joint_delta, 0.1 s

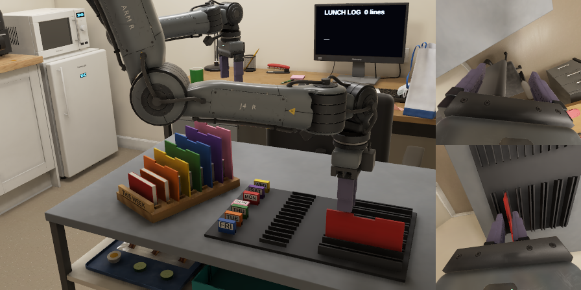R joints 7 5 25 80 -37 -89 62, 439 -396 954, 0 0 -100, 77 63 -1, 20. L joints 23 4 11 75 0 -99 -11, 555 350 1048, 0 0 -100, 0 100 0, 94. Torso joints 690. Base. Camera -128 -1056 1410, 38 85 -36, 91 -42 -4

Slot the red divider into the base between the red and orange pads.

R497510489476509527500480
